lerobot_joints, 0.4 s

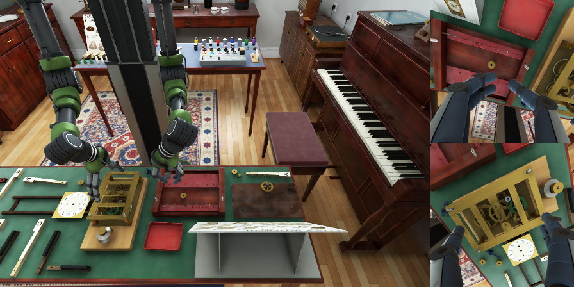R joints -23 15 77 29 -113 47, 482 2 955, 11 6 -99, 93 -35 9, 126, tips 0 -75 145, 12 74 147, -12 74 146. L joints 11 1 95 40 -95 92, 475 230 961, 0 0 -100, 18 -98 0, 19, tips 0 19 146, 12 -18 146, -12 -17 146. Torso joints 817. Base. Camera 980 401 1655, -71 0 -71, 1 100 -1
{"right_j1.pos": -22.7, "right_j2.pos": 15.0, "right_j3.pos": 76.6, "right_j4.pos": 28.9, "right_j5.pos": -113.0, "right_j6.pos": 47.2, "right_grip.pos": 100, "right_thumb_x.pos": 0.0, "right_thumb_y.pos": -75.0, "right_thumb_z.pos": 145.2, "right_index_x.pos": 11.5, "right_index_y.pos": 74.0, "right_index_z.pos": 146.9, "right_middle_x.pos": -11.5, "right_middle_y.pos": 73.9, "right_middle_z.pos": 146.3, "left_j1.pos": 11.5, "left_j2.pos": 0.7, "left_j3.pos": 94.9, "left_j4.pos": 40.0, "left_j5.pos": -94.9, "left_j6.pos": 92.4, "left_grip.pos": 15, "left_thumb_x.pos": 0.0, "left_thumb_y.pos": 18.6, "left_thumb_z.pos": 145.9, "left_index_x.pos": 11.5, "left_index_y.pos": -17.6, "left_index_z.pos": 146.5, "left_middle_x.pos": -11.5, "left_middle_y.pos": -17.3, "left_middle_z.pos": 146.3, "t1.pos": 817.0, "forward.pos": 0.0, "left.pos": 0.0, "turn_left.pos": 0.0}

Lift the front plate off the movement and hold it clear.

{"right_j1.pos": -23.7, "right_j2.pos": 21.6, "right_j3.pos": 63.9, "right_j4.pos": 28.7, "right_j5.pos": -113.1, "right_j6.pos": 47.3, "right_grip.pos": 100, "right_thumb_x.pos": 0.0, "right_thumb_y.pos": -74.9, "right_thumb_z.pos": 145.1, "right_index_x.pos": 11.5, "right_index_y.pos": 74.1, "right_index_z.pos": 146.5, "right_middle_x.pos": -11.5, "right_middle_y.pos": 73.8, "right_middle_z.pos": 146.3, "left_j1.pos": 11.5, "left_j2.pos": 0.7, "left_j3.pos": 95.0, "left_j4.pos": 40.0, "left_j5.pos": -94.9, "left_j6.pos": 92.4, "left_grip.pos": 15, "left_thumb_x.pos": 0.0, "left_thumb_y.pos": 18.5, "left_thumb_z.pos": 146.0, "left_index_x.pos": 11.5, "left_index_y.pos": -17.8, "left_index_z.pos": 146.4, "left_middle_x.pos": -11.5, "left_middle_y.pos": -17.2, "left_middle_z.pos": 146.3, "t1.pos": 817.0, "forward.pos": 0.0, "left.pos": 0.1, "turn_left.pos": 0.0}
